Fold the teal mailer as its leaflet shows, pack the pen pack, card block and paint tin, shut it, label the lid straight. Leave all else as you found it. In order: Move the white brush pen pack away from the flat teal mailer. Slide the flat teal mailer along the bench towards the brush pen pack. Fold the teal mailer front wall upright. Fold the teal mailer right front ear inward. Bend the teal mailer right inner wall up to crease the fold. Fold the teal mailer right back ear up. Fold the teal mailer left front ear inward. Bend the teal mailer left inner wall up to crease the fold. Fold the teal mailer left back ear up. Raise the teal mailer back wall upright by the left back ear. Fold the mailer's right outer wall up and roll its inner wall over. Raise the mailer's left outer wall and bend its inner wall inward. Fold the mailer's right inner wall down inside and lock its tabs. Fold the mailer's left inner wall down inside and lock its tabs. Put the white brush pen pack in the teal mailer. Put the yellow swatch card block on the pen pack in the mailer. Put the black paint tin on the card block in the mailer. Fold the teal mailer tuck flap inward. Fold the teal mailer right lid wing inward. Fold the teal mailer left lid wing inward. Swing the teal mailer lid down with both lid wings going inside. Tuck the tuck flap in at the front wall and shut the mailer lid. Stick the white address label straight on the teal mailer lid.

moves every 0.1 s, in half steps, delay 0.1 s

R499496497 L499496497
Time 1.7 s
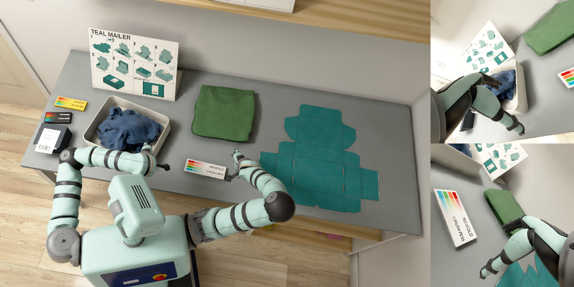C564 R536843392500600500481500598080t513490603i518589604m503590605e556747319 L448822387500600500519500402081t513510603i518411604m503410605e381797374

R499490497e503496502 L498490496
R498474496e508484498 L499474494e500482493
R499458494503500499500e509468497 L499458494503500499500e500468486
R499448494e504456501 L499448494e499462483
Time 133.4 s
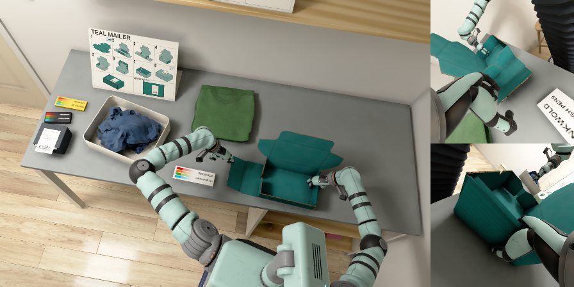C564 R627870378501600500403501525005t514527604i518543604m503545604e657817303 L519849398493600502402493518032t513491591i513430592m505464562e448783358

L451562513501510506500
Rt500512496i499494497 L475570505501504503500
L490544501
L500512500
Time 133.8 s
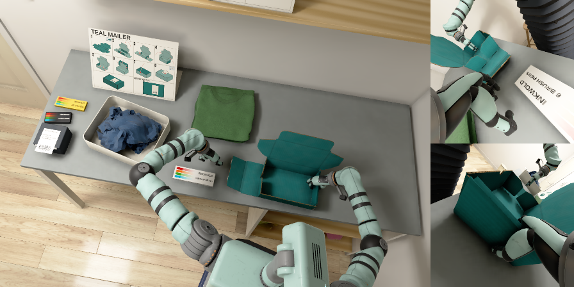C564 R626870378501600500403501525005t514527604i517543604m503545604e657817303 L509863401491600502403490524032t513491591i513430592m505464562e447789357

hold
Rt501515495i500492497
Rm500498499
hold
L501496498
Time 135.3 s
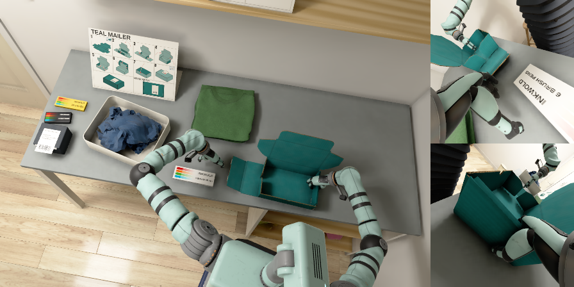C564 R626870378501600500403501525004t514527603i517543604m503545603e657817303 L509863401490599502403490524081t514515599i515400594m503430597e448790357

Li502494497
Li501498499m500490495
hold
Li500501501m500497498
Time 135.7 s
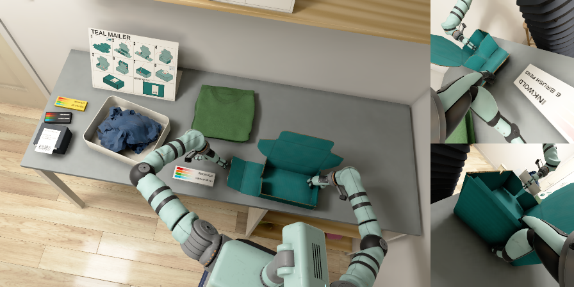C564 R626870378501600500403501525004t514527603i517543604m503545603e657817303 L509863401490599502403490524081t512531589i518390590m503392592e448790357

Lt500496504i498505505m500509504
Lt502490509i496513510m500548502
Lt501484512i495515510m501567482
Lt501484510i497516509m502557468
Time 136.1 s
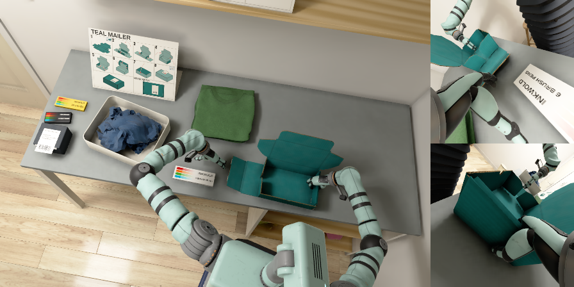C564 R626870378501600500403501525004t514527603i517543604m503545603e657817303 L509863401490599502403490524081t513525595i515398597m503421597e448790357

Lt500488506m502527472
hold
Lm500502494
Lt499499500
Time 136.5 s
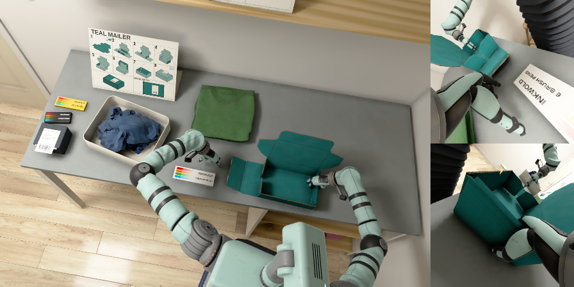C564 R626870378501600500403501525004t514527603i517543604m503545603e657817303 L509863401490599502403490524062t514511603i513411604m505462565e448790357

Lt499500500
hold
Rt501514495i499493497m500499499
hold
Lt500498501i500502501
Rt501512497i500494498 L519478493499494497500t500491500i499511498
Rt501511497i500495498m500500501 L548446481499482490500t500486496i499517491
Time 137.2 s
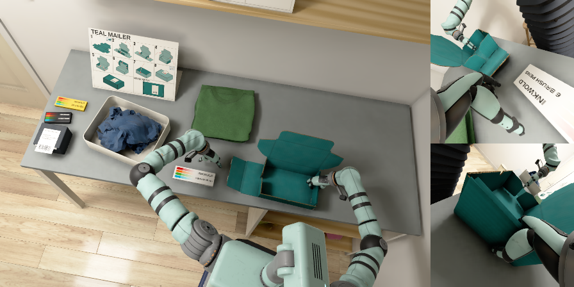C564 R626870377501600500403501525005t513527603i517543604m503545603e657817303 L509863401490599503403490524061t512510603i513411604m505463563e448790357

Rt501510498 L567430470499474487500t500485490i500514488
Ri500496499 L572432463497472486500t500489488i500504493
Rt501509498i500497499 L569446459500468486500t500496493i500502495
Rm500501500 L567464455502466487500i500500499
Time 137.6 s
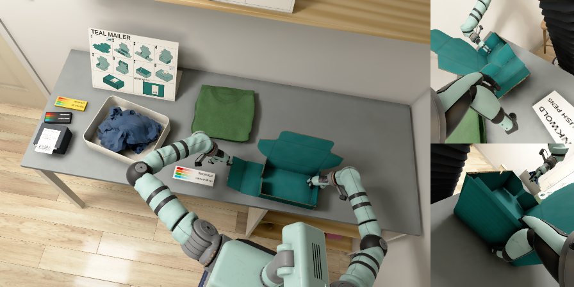C564 R626870377501600500403501525005t513526604i517543604m503545604e657817303 L522850395498600501400498507035t513493596i513429594m505463563e446783356

L565474452502466487500t500498501i500504499m500500499
L562482449502466487500t500500499i500501499
L563486448502466489500t500499499i500501500
L564486446502466489500t501496498i501503499m500500499
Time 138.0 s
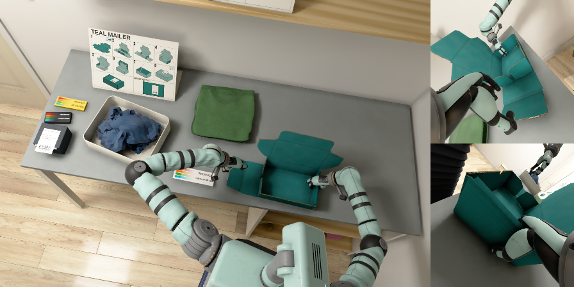C564 R626870378501600500403501525005t514526604i517543604m503546604e657817303 L537844385507600503402507480032t513491593i513431593m505463562e446780356

L567488448503464488500t500500498i500499499m500500501
L573494450504464486500
L581502453504468486500m500500501
L586510456506472487500t500501500
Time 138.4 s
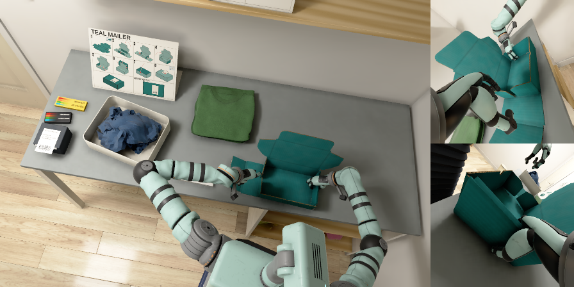C564 R626870378501600500403501525005t514526604i517543604m503546604e657817303 L552843373514599508412516456031t513490591i513431592m505463562e452792361

L589514458508476488500
L589518458509478489500e612602508
L573532469507480493500e594586492
L546548485505484496500e556568479
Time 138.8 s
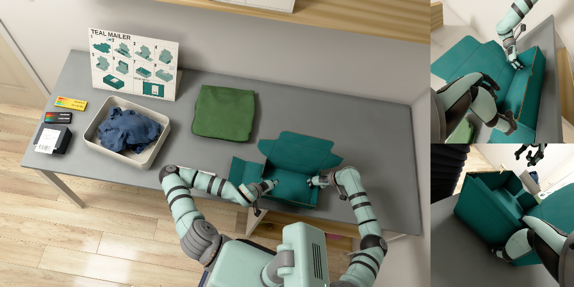C564 R626870378501600500403501525005t514526604i517543604m503546604e657817303 L571846364521596516424527441032t513491591i513430592m505463563e473815366

L522550500503490499500e525542480
L506540513500494500500e505518489
L501524520
L502510523
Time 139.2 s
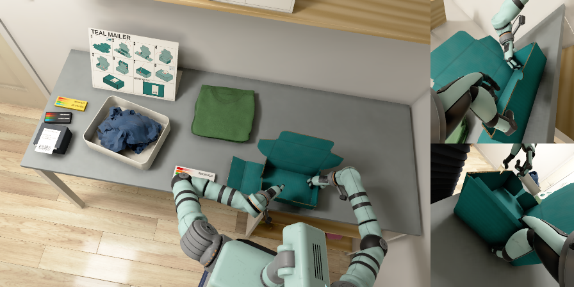C564 R626870378501600500403501525005t514526604i517543604m503546604e657817303 L578855364521596520430529435032t513491591i513430592m505463563e481825362

L492490509500508500500
L478470490500520500500
L473464494499528504500
L473468516496530509500
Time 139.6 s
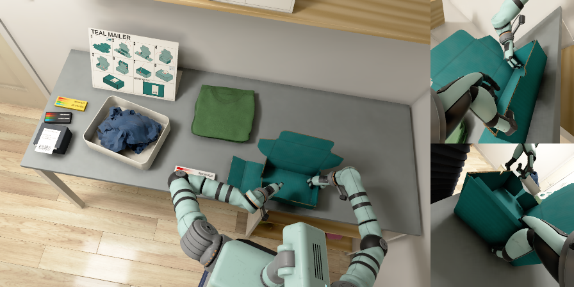C564 R626870378501600500403501525005t514527604i517543604m503546604e657817303 L576854365523596518426529440032t513491591i513430592m505463563e477820364

L479476536493530515500
L482480550492528516500
L483482556491528518500
L484484554491528518500
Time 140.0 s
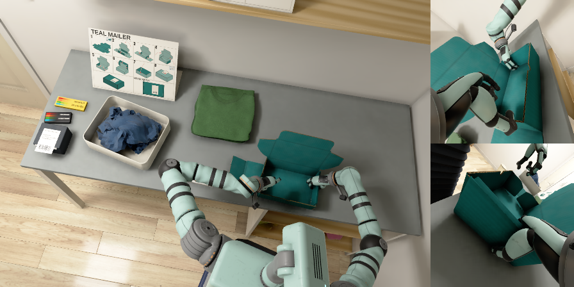C564 R626870378501600500403501525005t514526604i517543604m503546604e657817303 L571848372517598510412520457032t513491591i513430592m505463563e470802369

L490490556493528515500
L497498556494530513500
L504510555496530514500
L512524555497530512500
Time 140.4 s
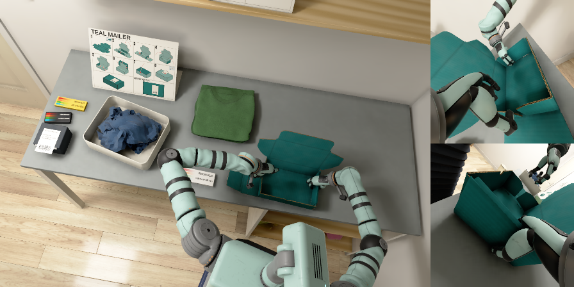C564 R626870378501600500403501525005t514526604i517543604m503546604e657817303 L568847384506600502403507477032t513491591i513430592m505463563e471788373

L513534542497524508500
L506544520499514504500
L501548506
L500548500
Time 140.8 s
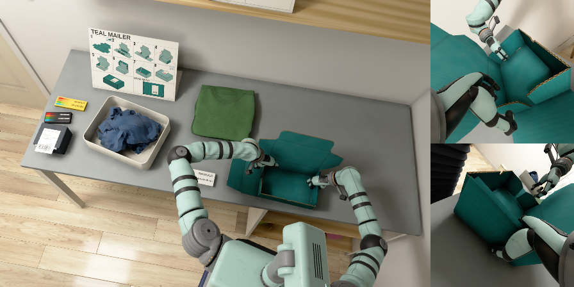C564 R626870378501600500403501525005t514526604i517543604m503546604e657817303 L570855393500600499400500494032t513491591i513430592m505463563e479791375

Rt500508497i500498499 L501536498
L501514498
hold
hold
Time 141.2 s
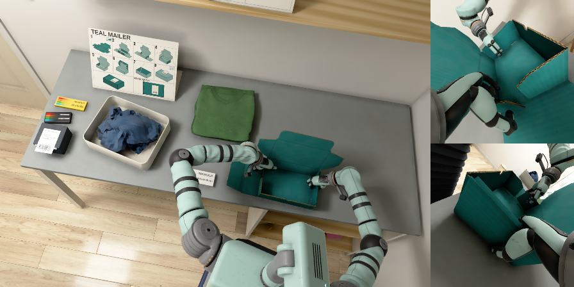C564 R626870378501600500403501525006t514526603i517543603m503546604e657817303 L570863393500600500400500495032t513491591i513430592m505463563e480795375

Lt500499500i500501500
Lt500495500i500505500
Li501505500
Li501505500
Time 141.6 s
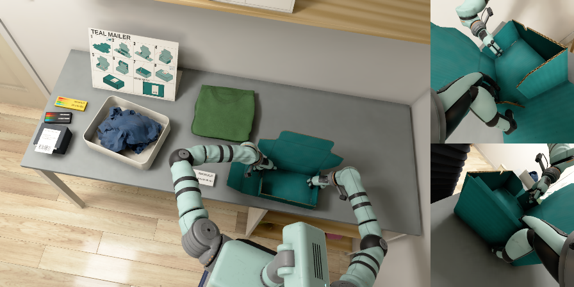C564 R626870378501600500403501525006t514526603i517543603m503546603e657817303 L570863393500600500400500495029t513489591i513433592m505463563e480795375

Lt501496499i501505500
Li501505500
Lt500497500i500505500
Lt500498500i500505500
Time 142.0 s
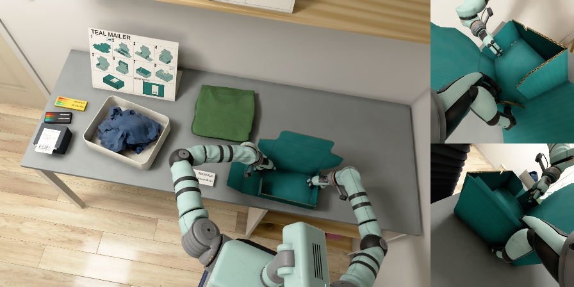C564 R626870378501600500403501525006t514526603i517543603m503546603e657817303 L570863393500600500400500495021t514484590i514439592m505463563e480795375

Lt500498500i500505500
Lt501497500i501505500
Li501505500
Lt500501500i501505500
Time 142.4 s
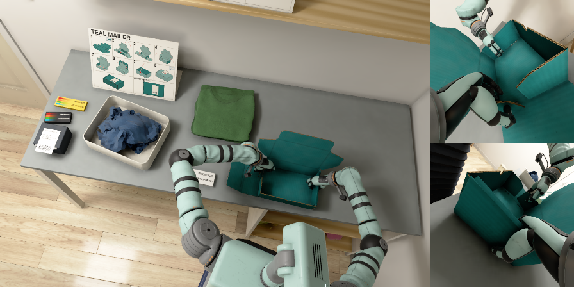C564 R626870378501600500403501525006t514526603i517543603m503546603e657817303 L570863393500600500400500495016t514482591i515445592m505463563e480795375

Li500505500
Li500505500
Li500505500
Li501505500
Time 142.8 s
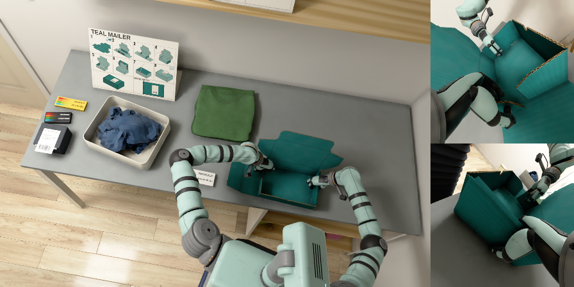C564 R626870378501600500403501525006t514526603i517543603m503546603e657817303 L570863393500600500400500495014t514483591i515450592m505463563e480795375

Li501505500
Li501505499
Lt500496499i500503498m500500499
L500498500t501490497i501507495m500500498
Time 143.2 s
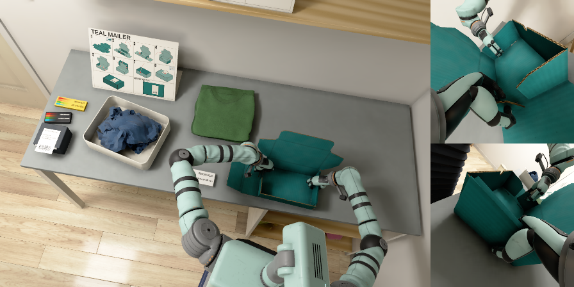C564 R626870378501600500403501525006t514526603i517543603m503546603e657817303 L570863393500600500400500495011t513483591i516456592m505463562e480795375

Lt501484495i502511492m500500497
Lt502483494i503512492
Li502507495m500500497
Lt503482491i502510494
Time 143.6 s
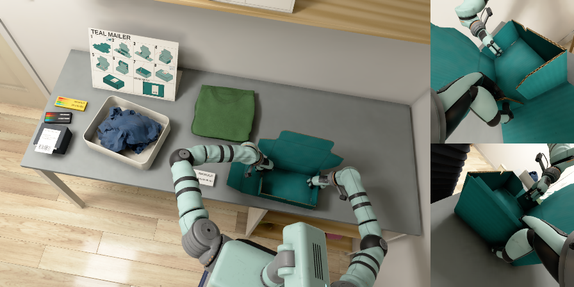C564 R627870378500600500403500525006t514527603i517544603m503546604e657817303 L570862393499600500400499495002t514476591i517463587m505460561e480795375

hold
Li503512492m500500498
Lm500500498
Lt503483489m500500498
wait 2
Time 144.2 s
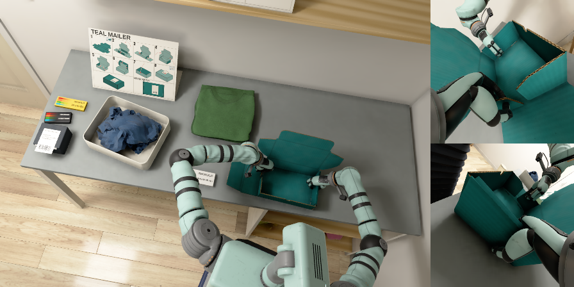C564 R627870378501600500403500525006t514527603i517544603m503546604e657817303 L570862393500600500400500495002t513475592i517462588m505459558e480795375

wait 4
L502508497500494500500
L506512494501488498500e506500502
L507518490500486500500
L503520488500486500500t503484490m500501498
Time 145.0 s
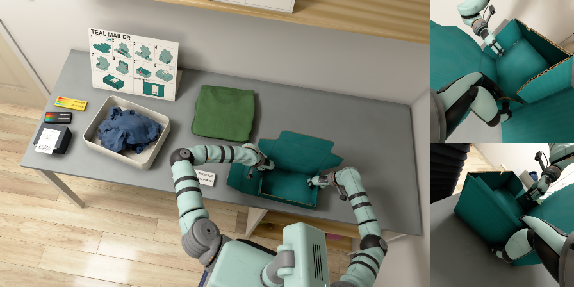C564 R627870378501600500403500525006t514527603i517544603m503546604e657817303 L571862392500600501401500489001t513474592i517462588m505459557e481794375

L501520491
L497518493
L494518494498498499500
hold
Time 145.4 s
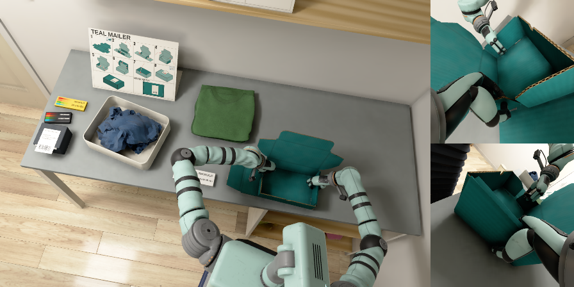C564 R626870378500600500403500525006t514527603i517544603m503546604e657817303 L572863391500600501401500485001t511473590i517461589m505459557e482794375

Rt500511497i500496499m500498499
Rt501518494i499491497m500496498 L496516495
Rt502522492i499489496m501495498
Rm501495498
Rt502521492
Rt502519493i500490496m500496498
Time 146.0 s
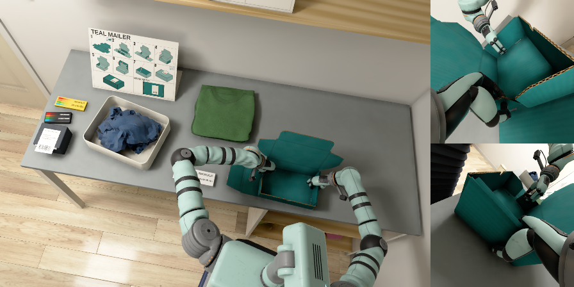C564 R626870377500600500403500525004t513528603i517543604m504545603e657817303 L572863391500600500401500485001t511473590i517461589m505458556e482794375

Rt502517494i500492497m500497499
Rt502514495i500494498m500498499 Lt504488495i502509494m500501499
Rt501512496i500495498m500499499 L496514495t502496498i501504498m500501500
Rt501511497i500496499 L495510497t500501500i500500501m500500501
Rm500499500 L495506497t501502500i500499500m500500501
Rt501510497 L497500498t501503500i500498500
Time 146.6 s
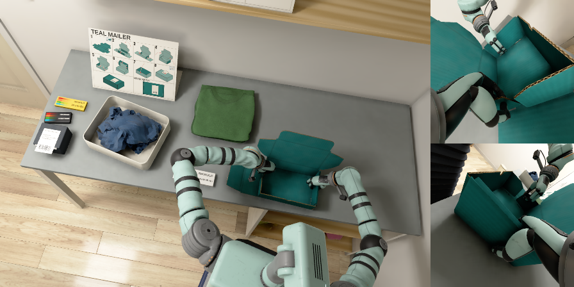C564 R626870378500600500403500525005t513527604i517543604m504545603e657817303 L572863391499600500401499484001t510474590i517461590m505458557e482794375

Ri500497499 L500494500t500503500i499497500m500501500
L501486498t501506501i499492502
Rt501510497 L501462498t501510501i497483502m500502501
L501438498t500513501i497481501m500504503
